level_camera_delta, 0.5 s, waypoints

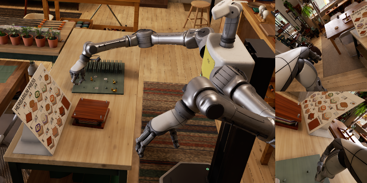R -307 1064 1659, 0 100 0, -69 0 -72, 5, tips 17 36 122, 19 66 124, 7 48 70, -11 45 62. L 104 699 743, 0 100 1, 97 0 26, 104, tips 9 10 133, 25 -112 135, 6 -113 135, -11 -113 131. Base. Camera 1107, 3 55 83, 100 -6 0

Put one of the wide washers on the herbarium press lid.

R534413388500484501495t500505498i501495498m500500500r500500500 L500500500 B500500500
